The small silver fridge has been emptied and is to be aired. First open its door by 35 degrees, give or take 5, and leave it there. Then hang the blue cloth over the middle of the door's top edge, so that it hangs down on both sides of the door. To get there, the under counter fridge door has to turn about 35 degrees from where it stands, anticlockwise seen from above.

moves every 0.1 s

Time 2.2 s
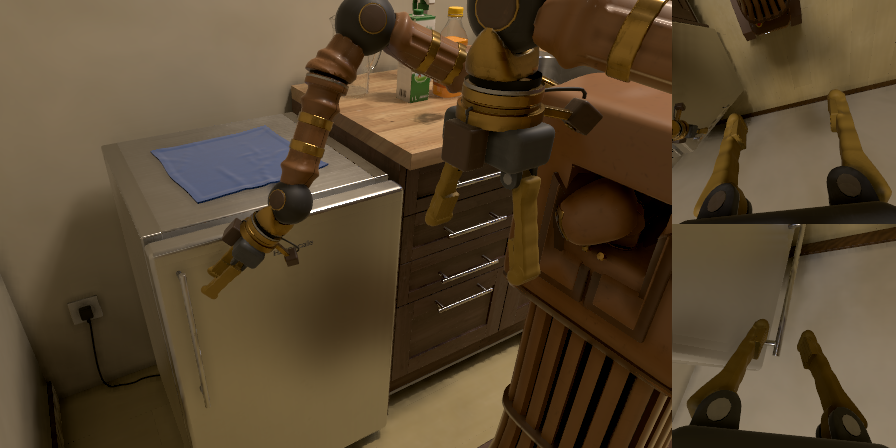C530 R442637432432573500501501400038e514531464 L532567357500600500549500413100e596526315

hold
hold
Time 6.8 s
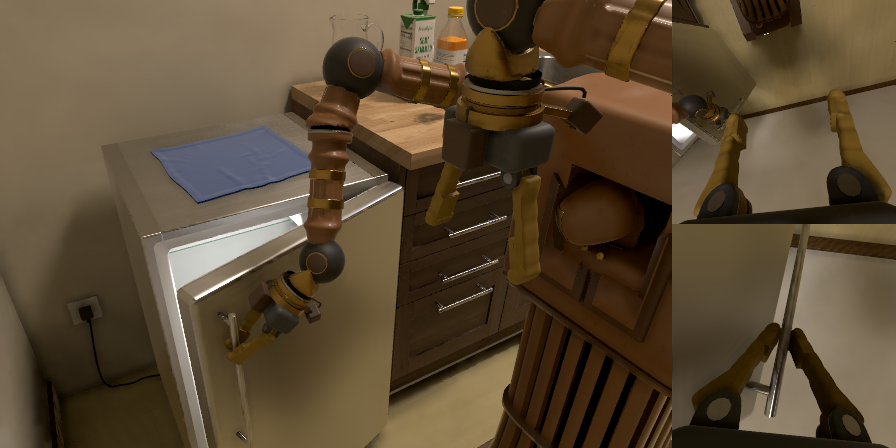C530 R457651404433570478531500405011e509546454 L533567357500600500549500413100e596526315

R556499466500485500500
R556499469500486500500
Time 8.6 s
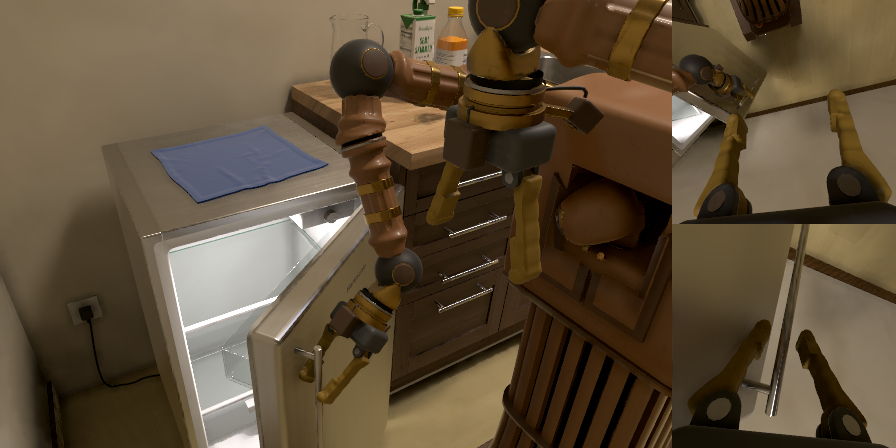C530 R490651387442571459557500418034e512545445 L533567357500600500549500413100e596526315

hold
R503497502
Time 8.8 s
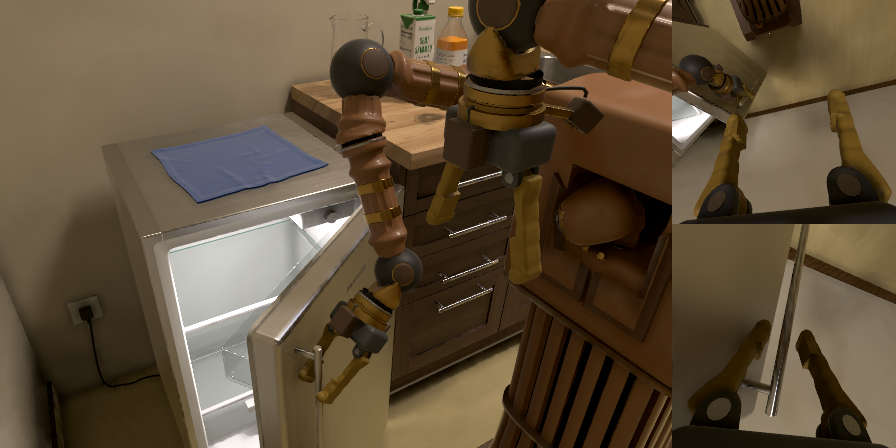C530 R490651387442571459557500418034e512545445 L533567357500600500549500413100e596526315

R508491505
R515483510
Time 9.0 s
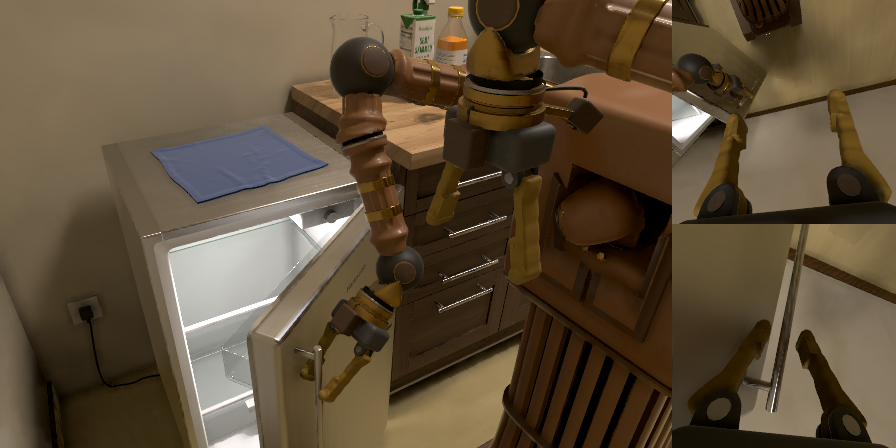C530 R491650388442571459557500418034e512544445 L533567357500600500549500413100e596526315

R523473516
R528465519
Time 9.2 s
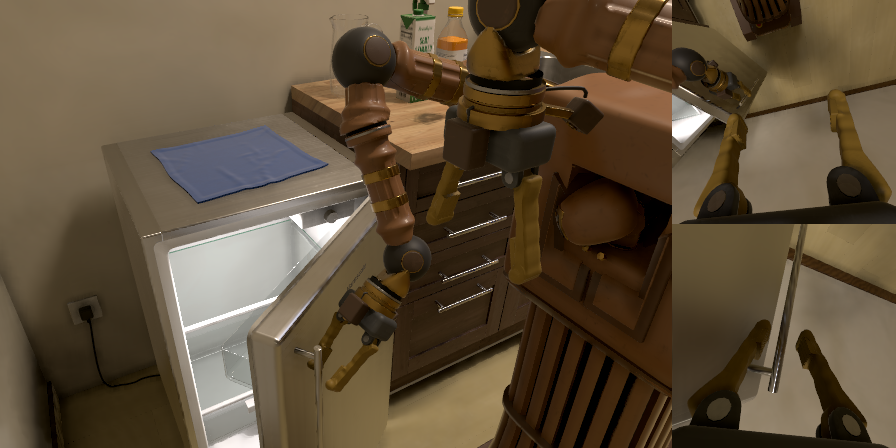C530 R494646390442571459557500418034e513541447 L533567357500600500549500413100e596526315

R529459520e509468516
R525451517498501498503
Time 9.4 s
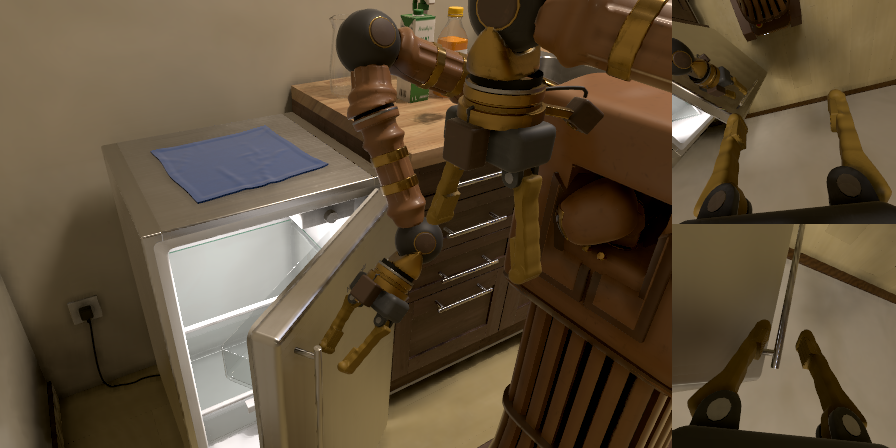C530 R499639393442571459557500418034e514535449 L533567357500600500549500413100e596526315

R519443513494502494500
R512435509490503490500
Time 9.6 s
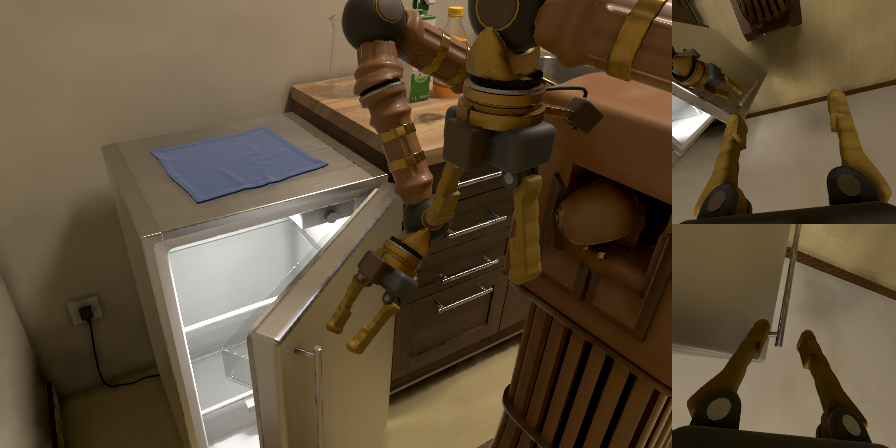C530 R501630395444571458556495418037e517528454 L533567357500600500549500413100e596526315

R506429507488504487500
R498430513488506486505
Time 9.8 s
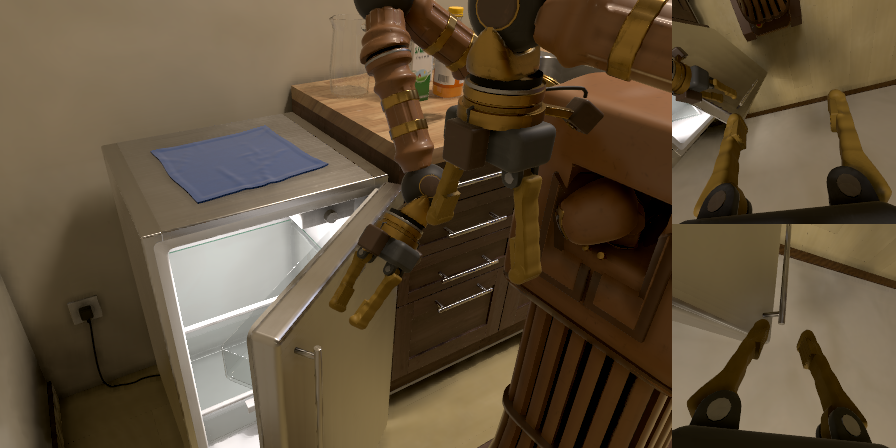C530 R502620396448572454554486417040e521520463 L533567357500600500549500413100e596526315

R489436524491507485500
R480449538495508486500
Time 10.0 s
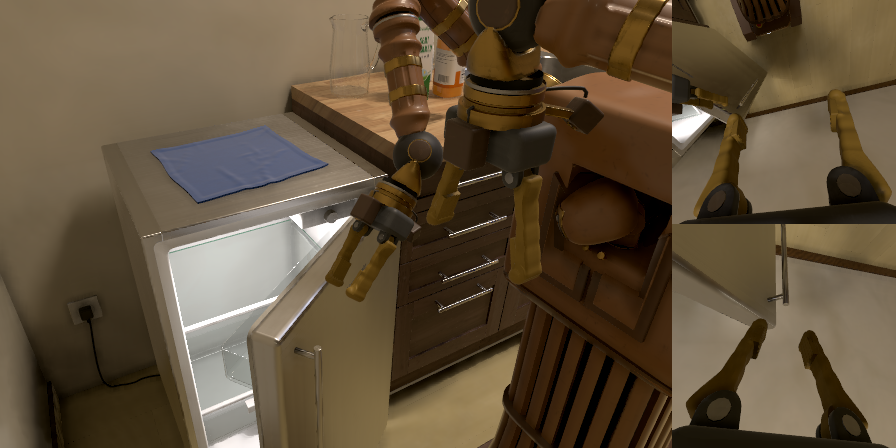C530 R500610400452574453549478416042e528512474 L533567357500600500549500413100e596526315

R472465551500508488500
R467479559503508489504
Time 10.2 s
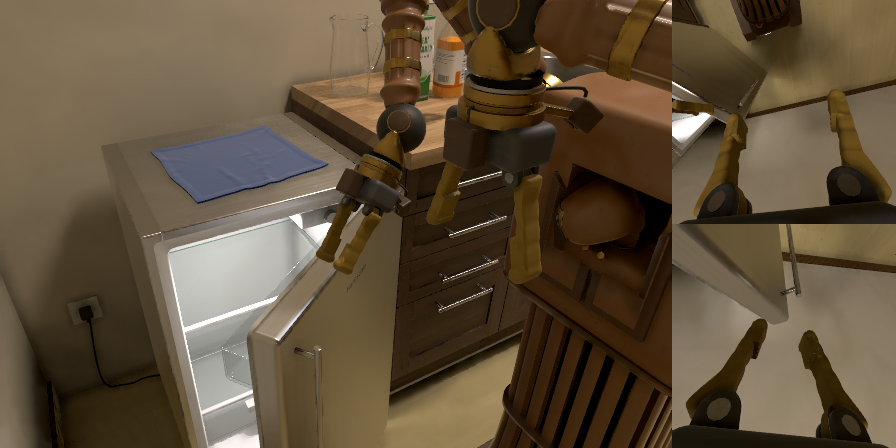C530 R496605407455577454544475414045e536506481 L533567357500600500549500413100e596526315

R463489565506508491500
R463494568507508491500
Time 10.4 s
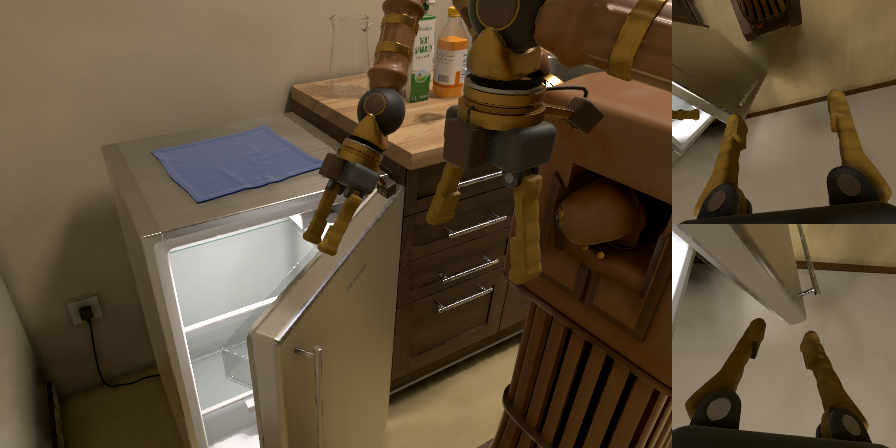C530 R490603417458581458540475412046e543501483 L533567357500600500549500413100e596526315

R465497571508508492500
R469498574508509492505e507491453
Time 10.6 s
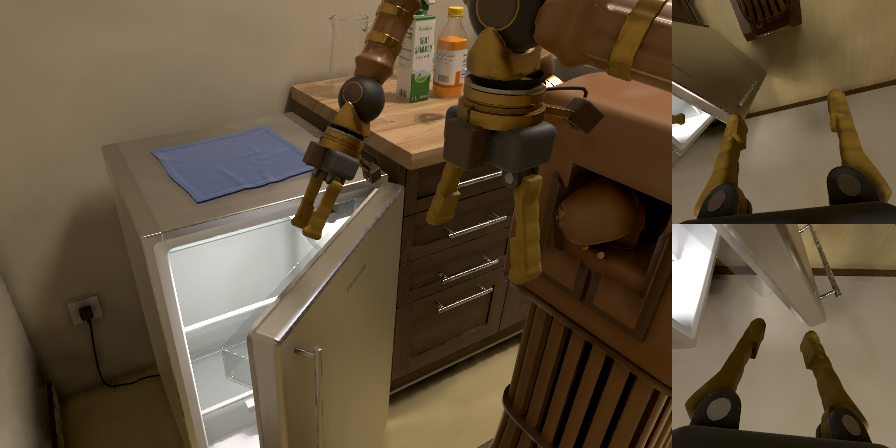C530 R485603427460584463535476409049e547498480 L533567357500600500549500413100e596526315

R473499576508509491500e499497453
R478499578508510490500
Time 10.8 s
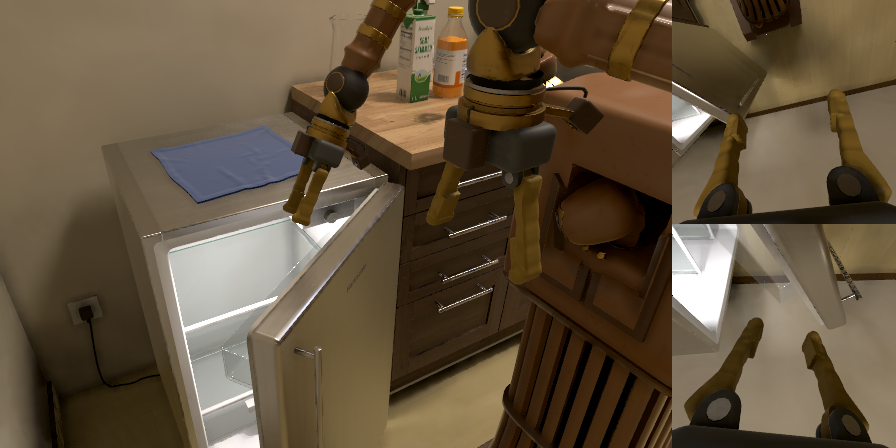C530 R480603439463587467530478407051e550496475 L533567357500600500549500413100e596526315

R482499578509512488500
R487500580509513487504
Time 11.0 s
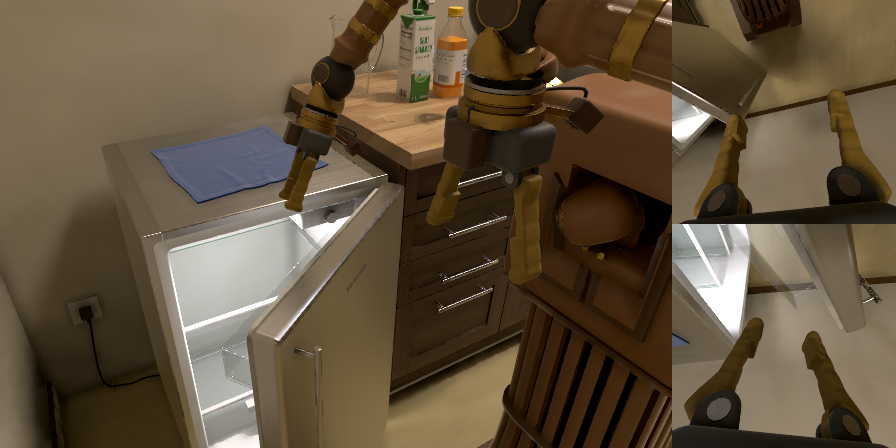C530 R478603450467590473523480405054e550496471 L533567357500600500549500413100e596526315

R492500580509514486500
R496500581509514486500
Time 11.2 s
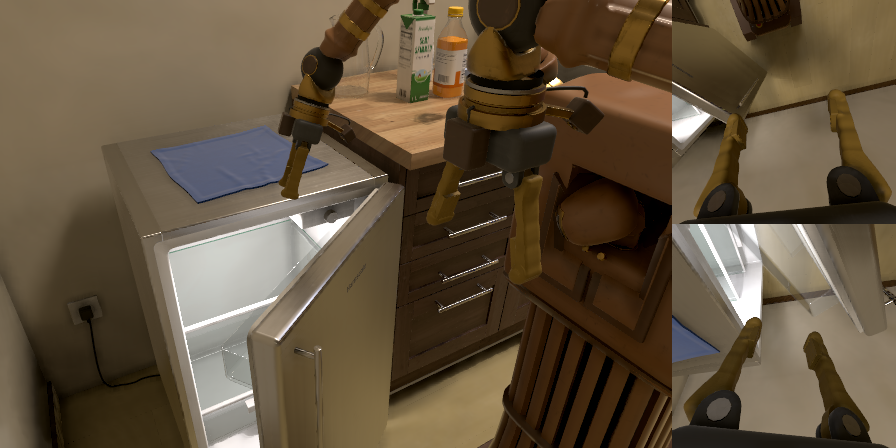C530 R476603462472594479514482403055e548497467 L533567357500600500549500413100e596526315

R499500581508514486500
R502500581508514486504e464524487
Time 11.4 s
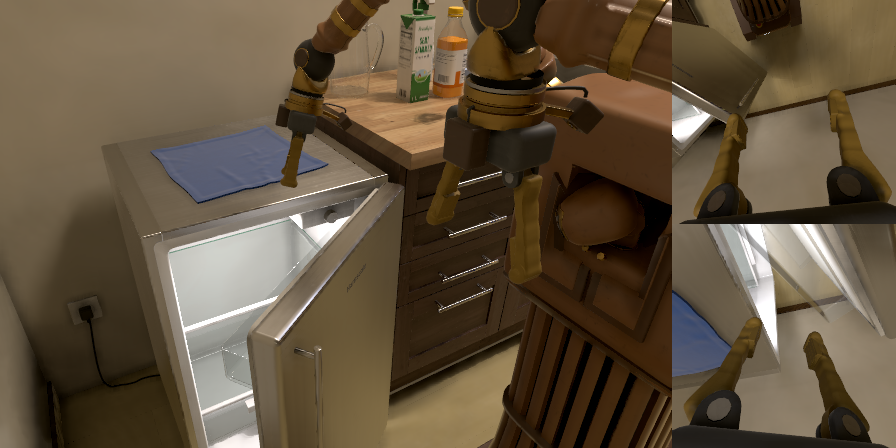C530 R476603474478596484506485401058e545498466 L533567357500600500549500413100e596526315

R504500580508514486500
R505500580509514486500
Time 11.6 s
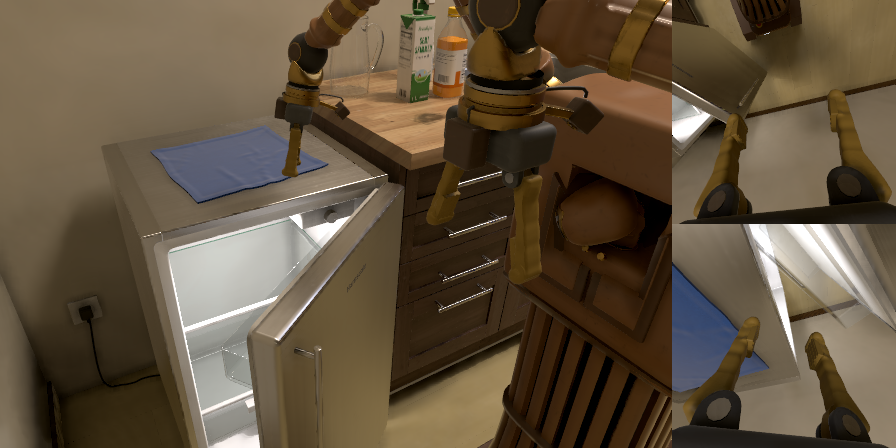C530 R476604487484598489497488401059e541501466 L533567357500600500549500413100e596526315

R505501579509514486500
R506504580508513487503
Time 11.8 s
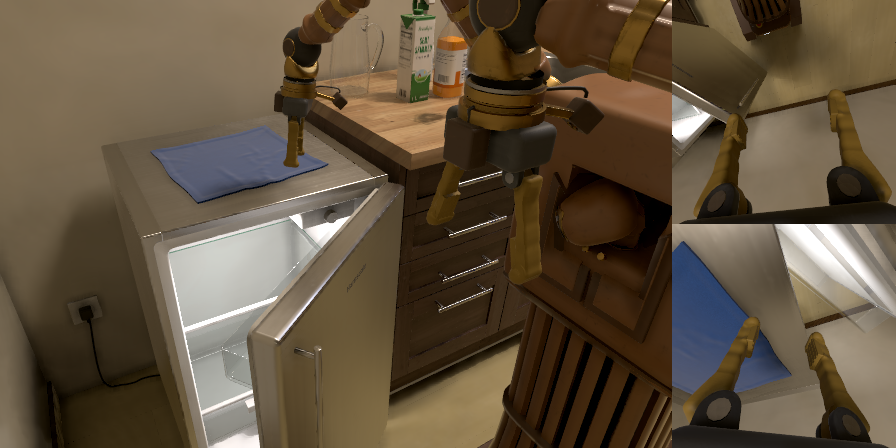C530 R477604499491599494489493401061e537504467 L533567357500600500549500413100e596526315

R505508579507511489500
R505512575505508492500
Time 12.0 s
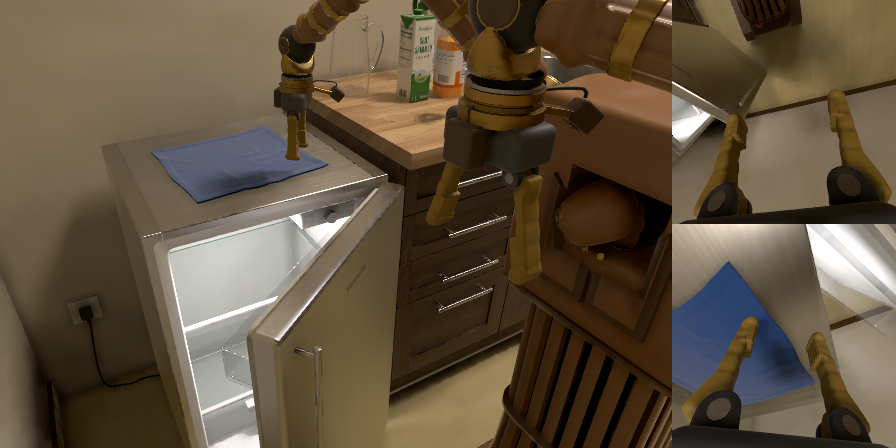C530 R477605511497600498483497401062e532508471 L533567357500600500549500413100e596526315

R505515567e470534530
R504515555
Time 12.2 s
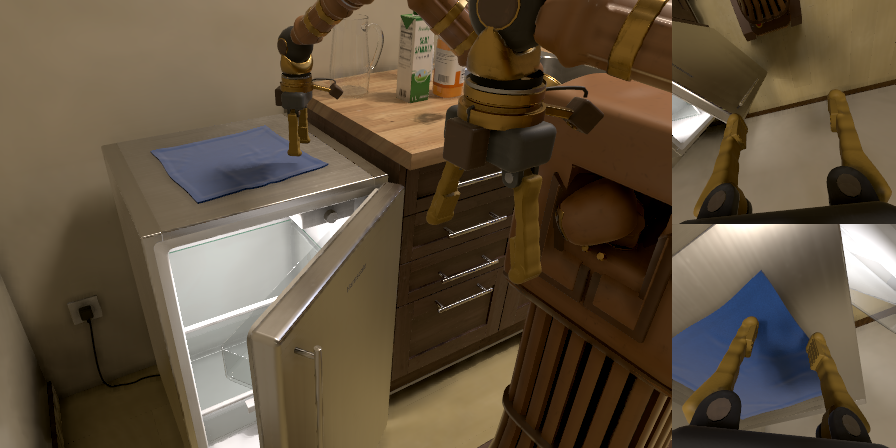C530 R478608521500600499480499402062e528512477 L533567357500600500549500413100e596526315

R503513542
R502509527
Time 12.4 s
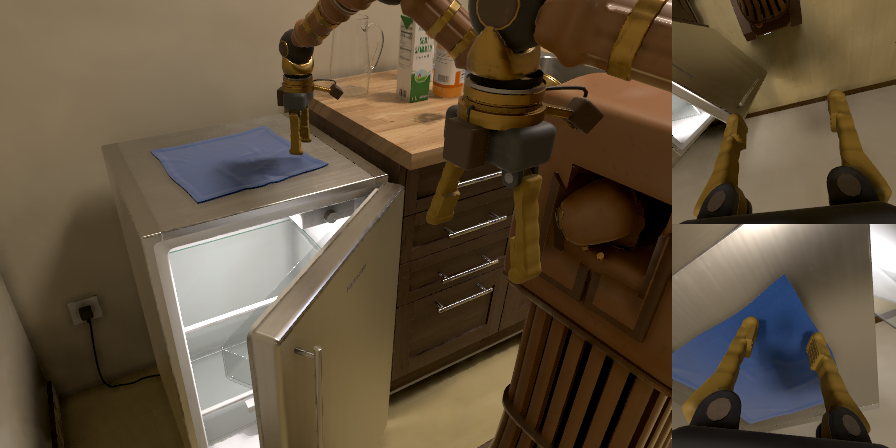C530 R478610528500600499480499402062e526515482 L533567357500600500549500413100e596526315

R502505515
hold
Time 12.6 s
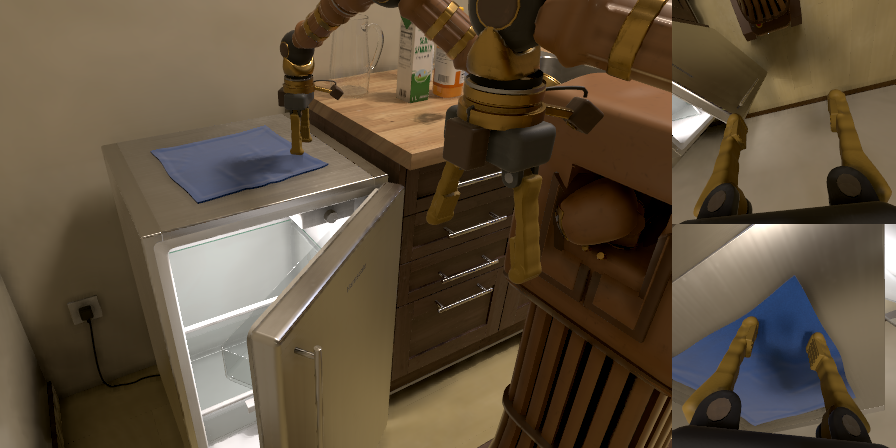C530 R478611530500600499480499402062e526517485 L533567357500600500549500413100e596526315

hold
hold
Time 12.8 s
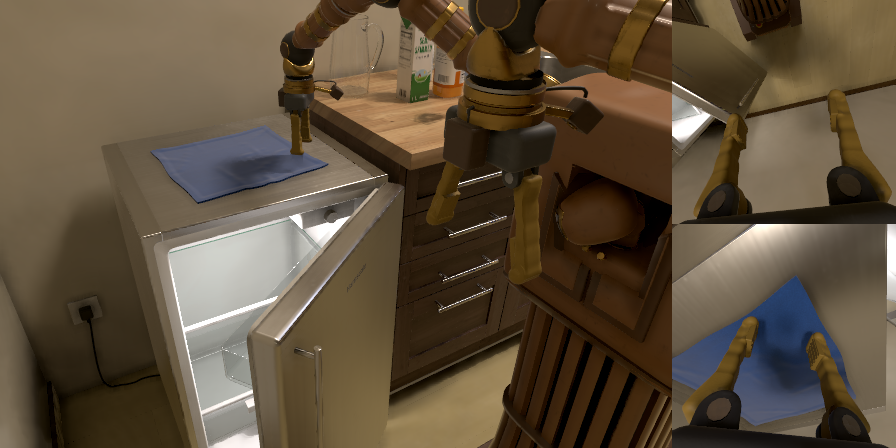C530 R478611530500600500480500402062e526517485 L533567357500600500549500413100e596526315

R502499501
hold
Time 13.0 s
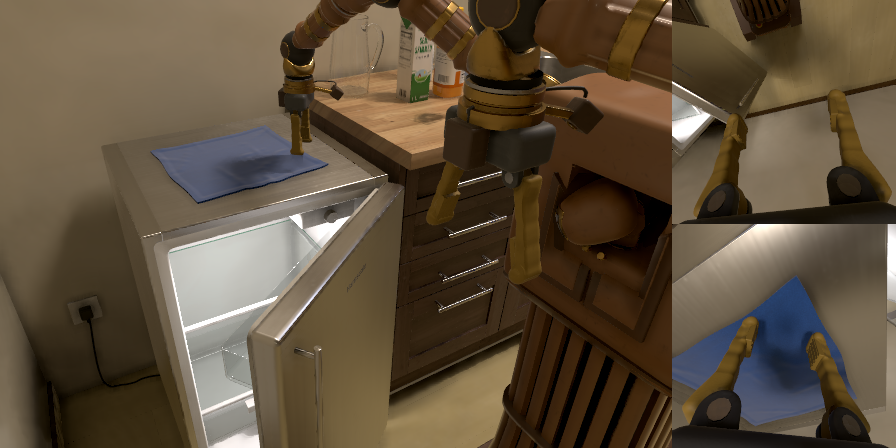C530 R478611530500600500480500402062e526517485 L533567357500600500549500413100e596526315

hold
hold
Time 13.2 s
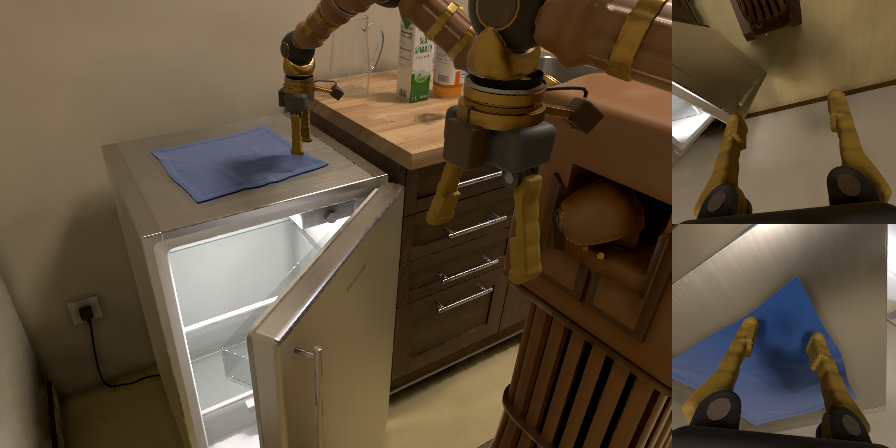C530 R478611530500600500480500402062e526517485 L533567357500600500549500413100e596526315

R501498500
hold
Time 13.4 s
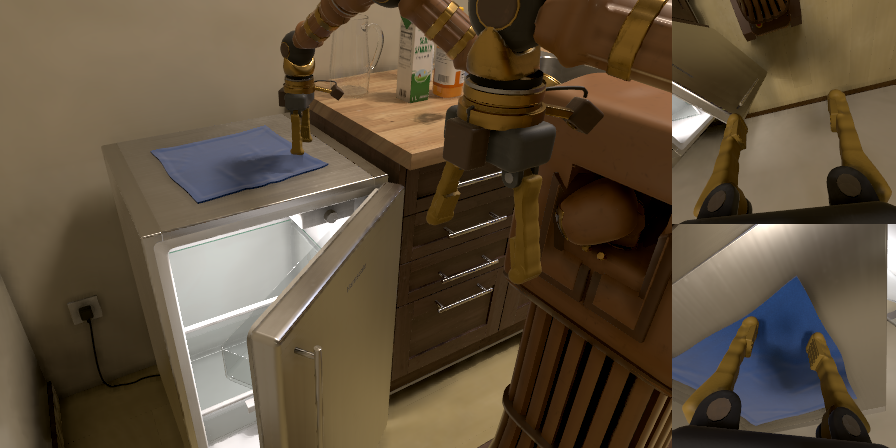C530 R478611530500600500480500402062e526517485 L533567357500600500549500413100e596526315

hold
R506506500
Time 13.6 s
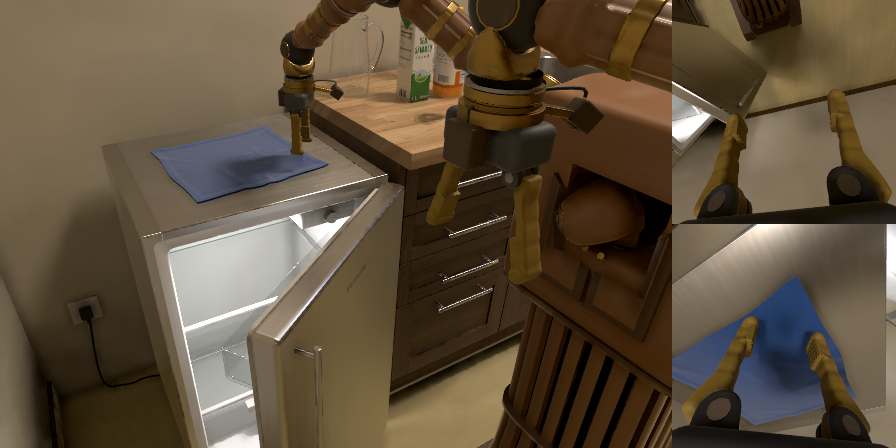C530 R478611530500600500480500402062e526517485 L533567357500600500549500413100e596526315

R509514500
R511522500
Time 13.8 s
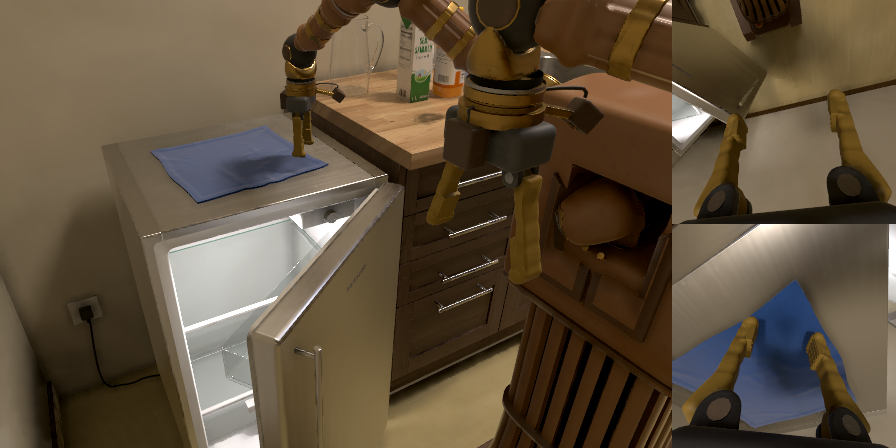C530 R479613530500600500480500402062e526517485 L533567357500600500549500413100e596526315

R509524500
R506524500
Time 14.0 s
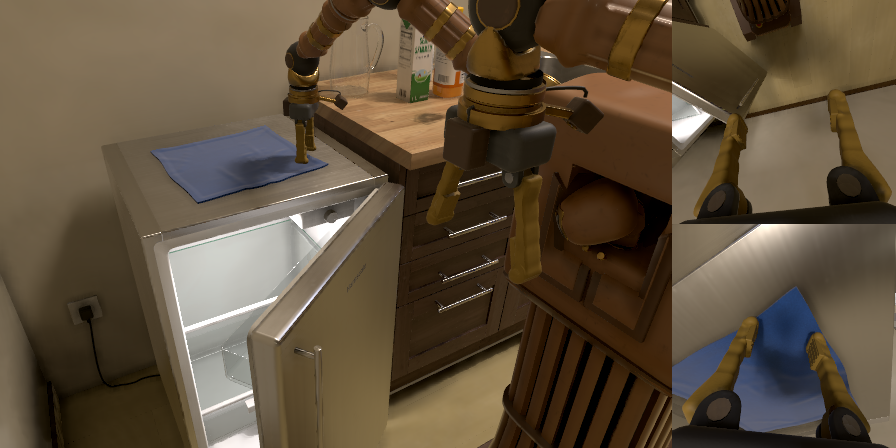C530 R480617530500600500480500402062e525518486 L533567357500600500549500413100e596526315

R503521501
R502515500
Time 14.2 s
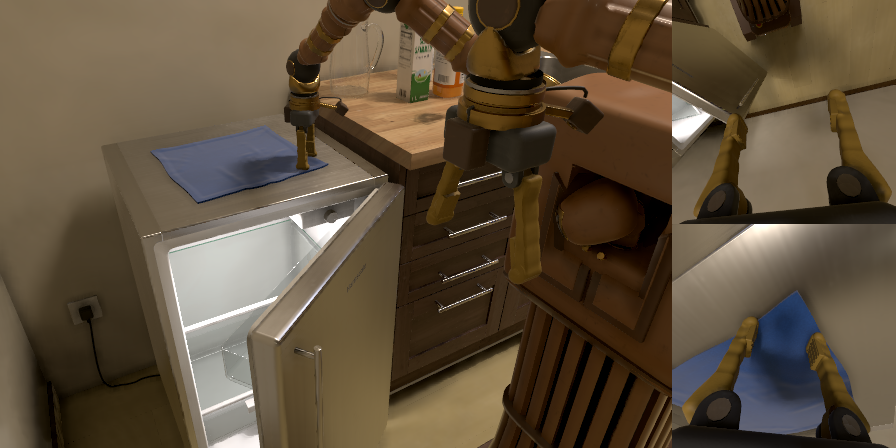C530 R480620530500600500480500402062e524519487 L533567357500600500549500413100e596526315

hold
R502506501500500500490
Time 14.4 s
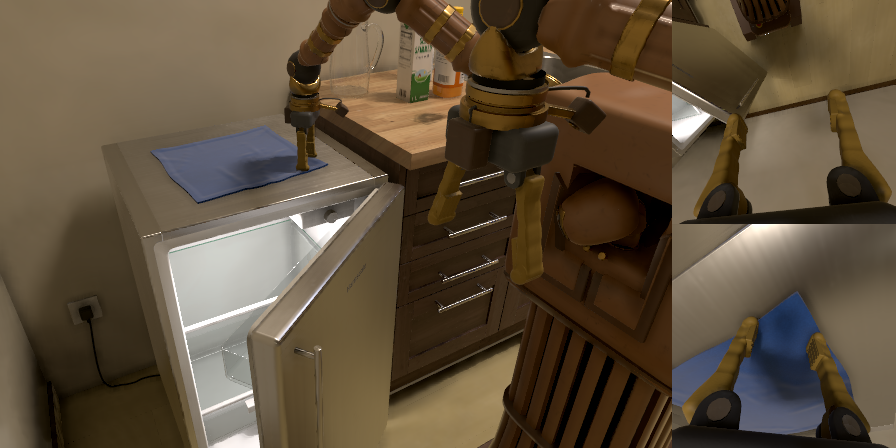C530 R481620530499600500480500402062e524519487 L533567357500600500549500413100e596526315

R502506501500500499490
R502506501500500499490
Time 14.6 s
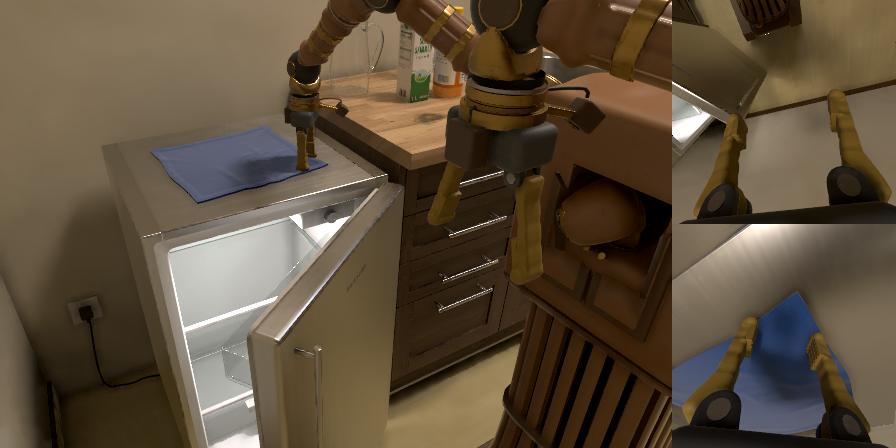C530 R481620530499600500481500402062e524519487 L533567357500600500549500413100e596526315

hold
hold
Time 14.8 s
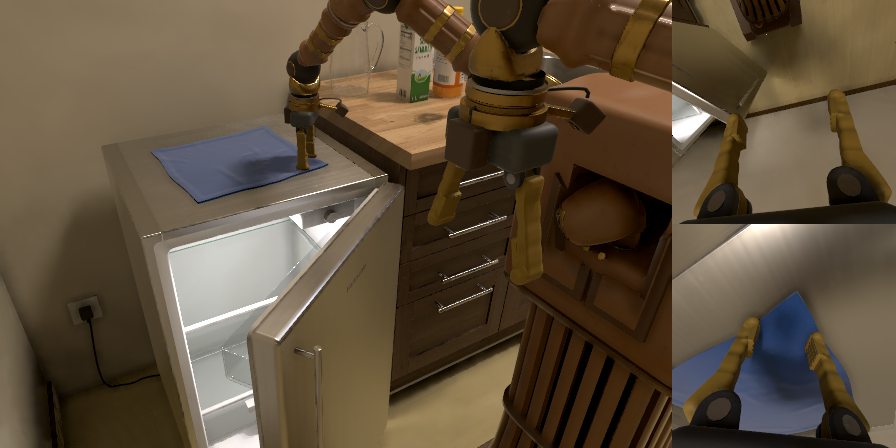C530 R480620530500600500481500402053e524520487 L533567357500600500549500413100e596526315

R502506501500500500490
hold
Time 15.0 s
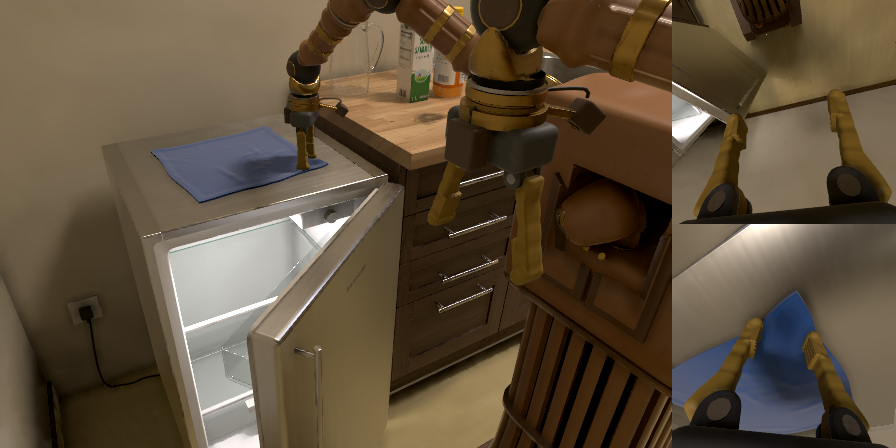C530 R480620530499600500481500402049e524520487 L533567357500600500549500413100e596526315

hold
R502506501500501499490
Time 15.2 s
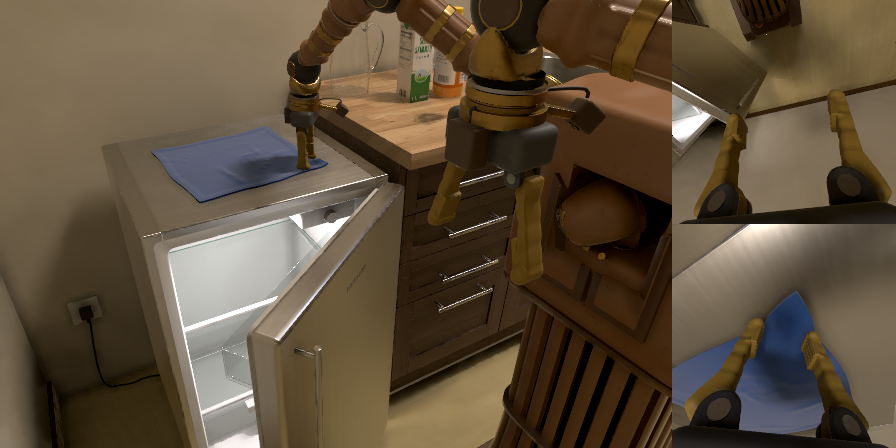C530 R480620530499600500481500402045e524519487 L533567357500600500549500413100e596526315

R502506501500501499490
R502506501500501499496
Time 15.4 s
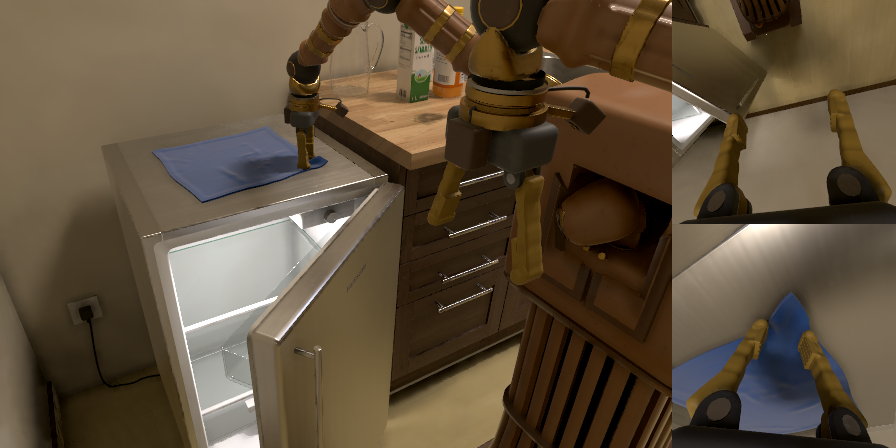C530 R480620529499600500480500402036e524519487 L533567357500600500549500413100e596526315

hold
R502505502500500499490
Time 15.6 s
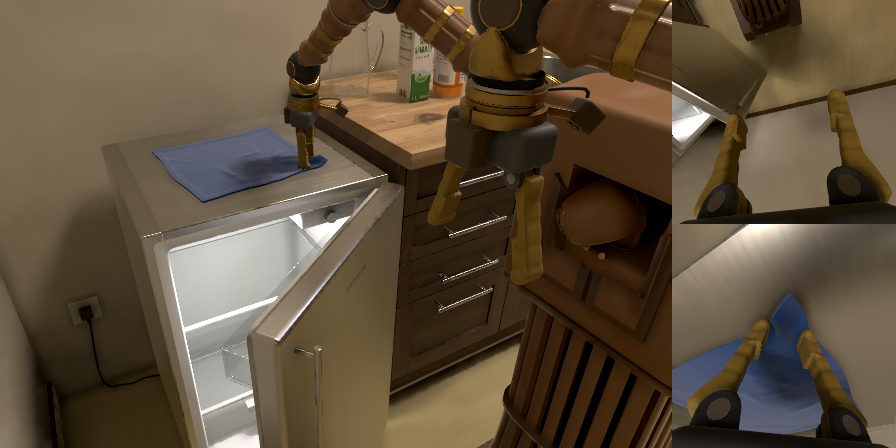C530 R480620529499600500480500402033e524520487 L533567357500600500549500413100e596526315

R502505502500500499490
R502505502500500500496
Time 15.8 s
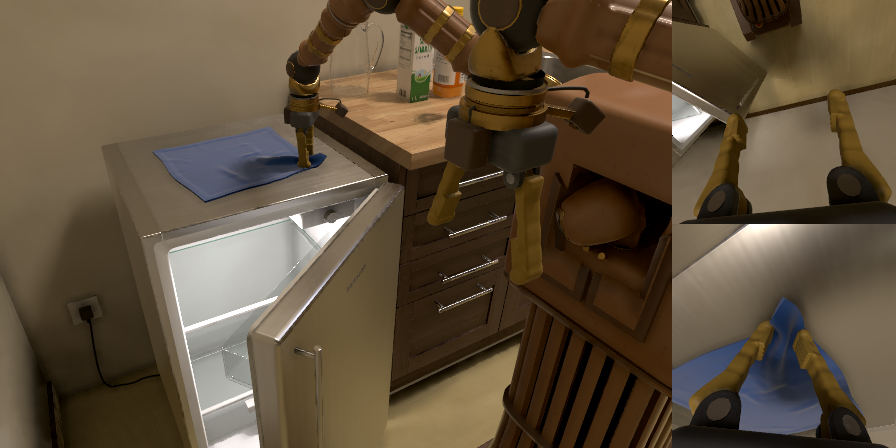C530 R480621530500600500480500402023e524520487 L533567357500600500549500413100e596526315

R502505502500500500500
R502505501500500500490
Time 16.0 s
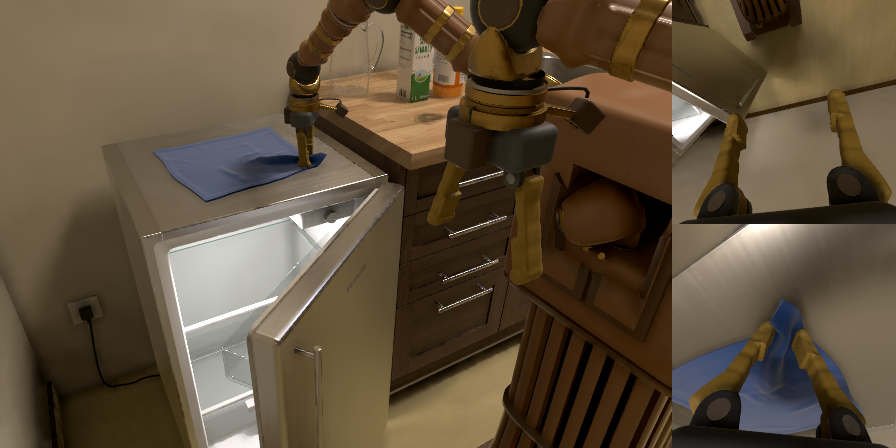C530 R480621530499600500480500402019e524520487 L533567357500600500549500413100e596526315

hold
R502504501500500499497
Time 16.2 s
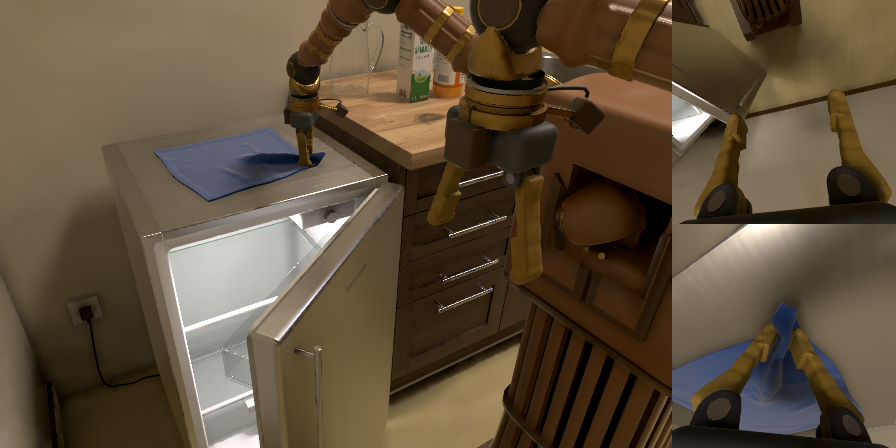C530 R480621530499600500480500402011e524520487 L533567357500600500549500413100e596526315

hold
R503504501500500500495
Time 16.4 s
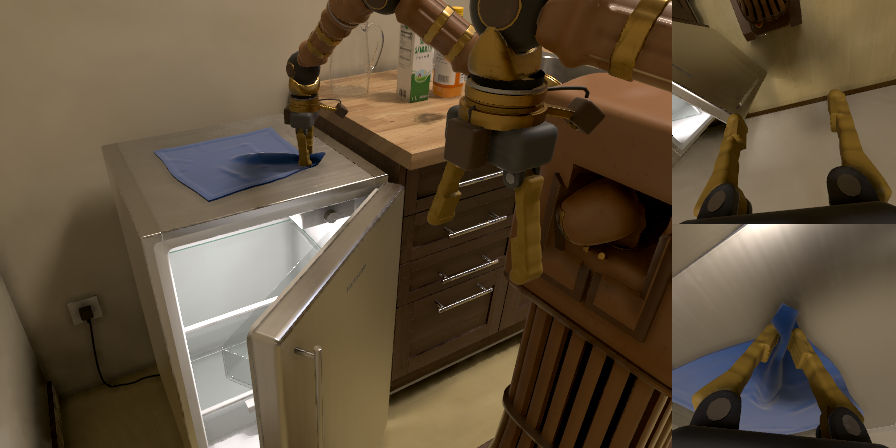C530 R480621530500600500480500402007e524520487 L533567357500600500549500413100e596526315

R503504501500500500495
hold
